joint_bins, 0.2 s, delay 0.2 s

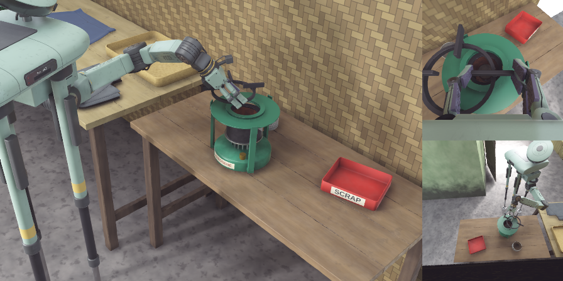R joints 10 92 64 109 118 92 -57, 525 -533 1020, 39 -57 -72, -83 -56 0, 77. Torso joints 604. Base. Camera -887 -1108 1901, 74 35 -58, 44 -90 2

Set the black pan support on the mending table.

116 136 131 136 126 138 104 142 126 128 128 128
